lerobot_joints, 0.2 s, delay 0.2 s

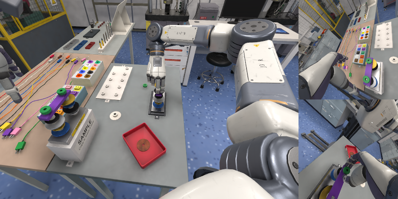R joints 109 56 -118 78 -47 102 56, 483 -366 140, 1 0 -100, -80 60 0, 27, tips 15 27 124, 24 68 125, 6 68 125, -10 43 56, -22 42 51. L joints 105 29 -72 106 73 -101 73, 524 63 328, 0 0 -100, -100 0 0, 96, tips 15 12 123, 21 -106 124, 4 -106 125, -13 -107 122, -28 -104 102. Torso joints 604. Base. Head -36 45. Camera 116 -48 539, 58 -42 -70, -58 -81 0
{"right_j1.pos": 109.0, "right_j2.pos": 55.9, "right_j3.pos": -118.0, "right_j4.pos": 77.5, "right_j5.pos": -46.6, "right_j6.pos": 101.9, "right_j7.pos": 55.6, "right_grip.pos": 28, "right_thumb_x.pos": 15.1, "right_thumb_y.pos": 26.7, "right_thumb_z.pos": 124.0, "right_index_x.pos": 24.0, "right_index_y.pos": 68.4, "right_index_z.pos": 125.0, "right_middle_x.pos": 6.4, "right_middle_y.pos": 68.5, "right_middle_z.pos": 125.4, "right_ring_x.pos": -9.9, "right_ring_y.pos": 43.0, "right_ring_z.pos": 56.0, "right_little_x.pos": -22.0, "right_little_y.pos": 42.2, "right_little_z.pos": 51.0, "left_j1.pos": 105.1, "left_j2.pos": 29.0, "left_j3.pos": -72.4, "left_j4.pos": 106.3, "left_j5.pos": 73.2, "left_j6.pos": -101.4, "left_j7.pos": 72.7, "left_grip.pos": 100, "left_thumb_x.pos": 15.1, "left_thumb_y.pos": 12.0, "left_thumb_z.pos": 123.1, "left_index_x.pos": 21.1, "left_index_y.pos": -105.7, "left_index_z.pos": 124.2, "left_middle_x.pos": 4.0, "left_middle_y.pos": -106.2, "left_middle_z.pos": 125.3, "left_ring_x.pos": -12.5, "left_ring_y.pos": -106.9, "left_ring_z.pos": 121.6, "left_little_x.pos": -28.1, "left_little_y.pos": -104.4, "left_little_z.pos": 102.2, "t1.pos": 604.1, "forward.pos": 0.0, "left.pos": 0.0, "turn_left.pos": 0.0, "pan.pos": -35.6, "tilt.pos": 44.5}

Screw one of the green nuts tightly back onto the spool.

{"right_j1.pos": 110.1, "right_j2.pos": 48.0, "right_j3.pos": -119.2, "right_j4.pos": 84.4, "right_j5.pos": -66.0, "right_j6.pos": 113.6, "right_j7.pos": 14.6, "right_grip.pos": 30, "right_thumb_x.pos": 15.1, "right_thumb_y.pos": 25.5, "right_thumb_z.pos": 124.0, "right_index_x.pos": 24.0, "right_index_y.pos": 68.7, "right_index_z.pos": 125.0, "right_middle_x.pos": 6.4, "right_middle_y.pos": 68.9, "right_middle_z.pos": 125.4, "right_ring_x.pos": -9.8, "right_ring_y.pos": 41.5, "right_ring_z.pos": 63.7, "right_little_x.pos": -21.3, "right_little_y.pos": 39.1, "right_little_z.pos": 58.2, "left_j1.pos": 105.1, "left_j2.pos": 29.0, "left_j3.pos": -72.3, "left_j4.pos": 106.5, "left_j5.pos": 73.3, "left_j6.pos": -101.4, "left_j7.pos": 72.8, "left_grip.pos": 100, "left_thumb_x.pos": 15.1, "left_thumb_y.pos": 12.0, "left_thumb_z.pos": 123.1, "left_index_x.pos": 21.1, "left_index_y.pos": -105.7, "left_index_z.pos": 124.2, "left_middle_x.pos": 4.0, "left_middle_y.pos": -106.2, "left_middle_z.pos": 125.3, "left_ring_x.pos": -12.5, "left_ring_y.pos": -106.9, "left_ring_z.pos": 121.6, "left_little_x.pos": -28.1, "left_little_y.pos": -104.4, "left_little_z.pos": 102.2, "t1.pos": 604.4, "forward.pos": -0.1, "left.pos": 0.0, "turn_left.pos": 0.0, "pan.pos": -35.6, "tilt.pos": 44.5}
